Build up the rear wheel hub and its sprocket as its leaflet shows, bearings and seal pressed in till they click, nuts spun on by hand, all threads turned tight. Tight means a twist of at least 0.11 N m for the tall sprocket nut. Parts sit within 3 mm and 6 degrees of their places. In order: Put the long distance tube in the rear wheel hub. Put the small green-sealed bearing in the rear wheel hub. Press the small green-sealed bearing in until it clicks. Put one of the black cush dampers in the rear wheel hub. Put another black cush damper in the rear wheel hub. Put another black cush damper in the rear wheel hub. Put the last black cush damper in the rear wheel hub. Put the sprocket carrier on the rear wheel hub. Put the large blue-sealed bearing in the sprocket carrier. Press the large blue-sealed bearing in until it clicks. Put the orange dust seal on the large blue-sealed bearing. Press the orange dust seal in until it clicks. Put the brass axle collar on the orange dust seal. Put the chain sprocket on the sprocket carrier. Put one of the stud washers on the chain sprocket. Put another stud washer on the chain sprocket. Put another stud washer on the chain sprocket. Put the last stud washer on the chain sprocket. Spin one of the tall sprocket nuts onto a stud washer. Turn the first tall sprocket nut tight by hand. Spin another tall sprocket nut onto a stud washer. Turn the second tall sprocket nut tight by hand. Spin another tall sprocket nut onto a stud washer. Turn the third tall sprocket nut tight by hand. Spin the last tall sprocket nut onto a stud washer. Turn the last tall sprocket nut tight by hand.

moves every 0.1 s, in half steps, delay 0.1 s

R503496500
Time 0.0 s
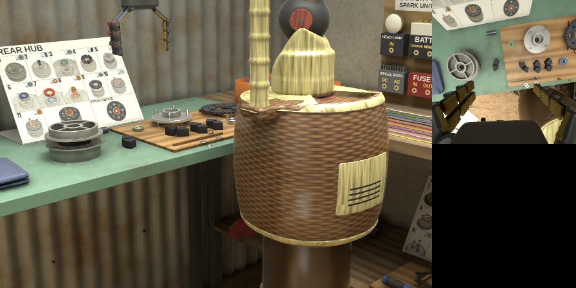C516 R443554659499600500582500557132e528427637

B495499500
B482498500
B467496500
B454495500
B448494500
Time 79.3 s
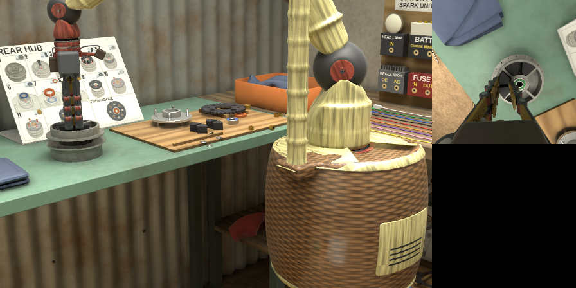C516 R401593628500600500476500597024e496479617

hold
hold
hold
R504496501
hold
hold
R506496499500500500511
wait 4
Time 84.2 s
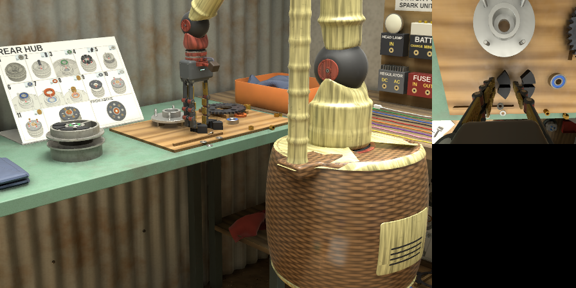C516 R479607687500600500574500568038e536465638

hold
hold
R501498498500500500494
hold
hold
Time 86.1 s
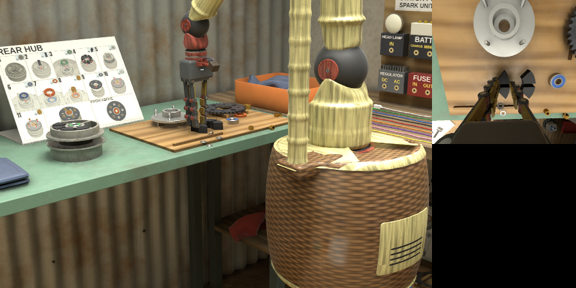C516 R479607687500600500574500568028e536465638

hold
hold
R500468497500502500500
R495434496500506500500
R482404487499510502500
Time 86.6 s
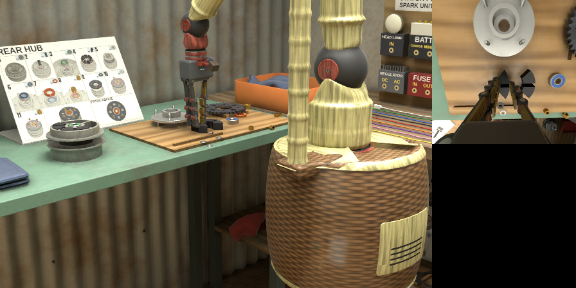C516 R479604687500600500574500567026e538463635

R468400476499514502500
R442414460500518500500
R421438445498520499500
R405468436498520499500
R402488434499520502500
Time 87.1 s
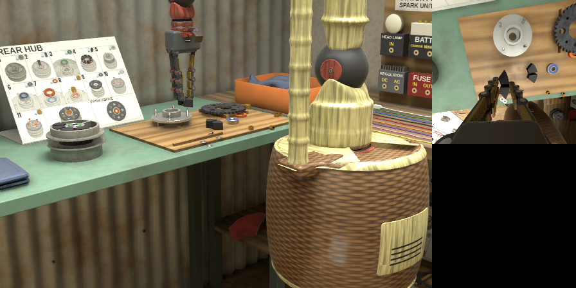C516 R465584677500600501583499556026e538459629

R401496431499522502500
R401494431500522503500
R403496429500522503500
R403498429497522503500
R401498431497520503500
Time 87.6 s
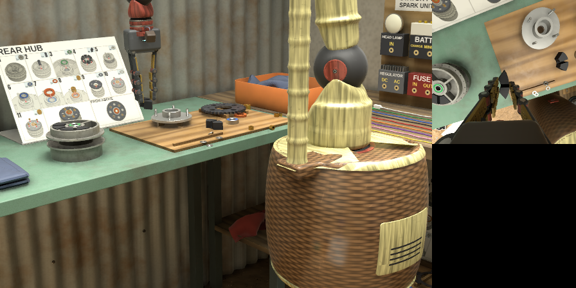C516 R439583660501600501592499539026e523464626

R400498433499520502500
R403502432500518503500
R410506436500516503500
R428512448500512503500
R450518463
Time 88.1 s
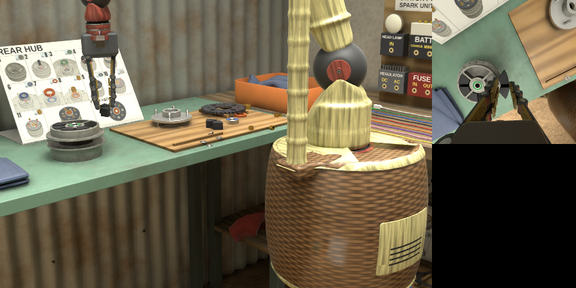C516 R414584643501600501597499523026e506472622

R474514481497502503500
hold
hold
R504494498
hold
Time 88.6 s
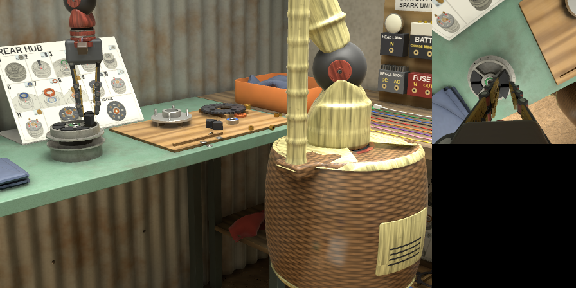C516 R409587640500600500598500522026e503474622

hold
R501498498
R501496498
R501496498
hold
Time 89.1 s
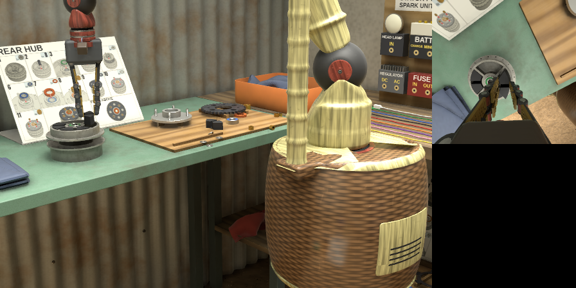C516 R408587640500600500598500522026e503474622

hold
R503496503509500502500
R502498504515500504500
R504500501515498504500
R504502498510498503500
R504504498
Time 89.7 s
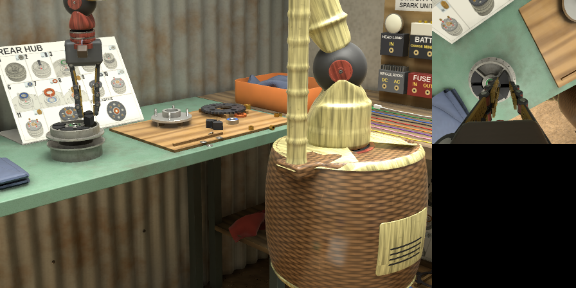C516 R408588640498600508597501522026e504474620

R503504500503502500500
R503502500
R503500497500500500500
R504498495
R505496494
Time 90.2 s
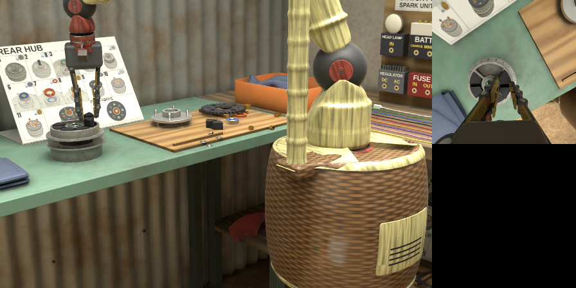C516 R408589640498600510598500522026e504474619

R504496495
R503498497497500500500
R503498500491500498500
R502500501487500497500
R500500503487500497500
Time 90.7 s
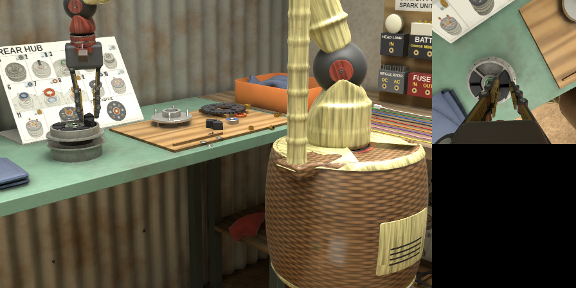C516 R408589639499600506598500522026e503475620

R502502504488500498500
R503508503
R503512503
R503516503500502500500
R503516503
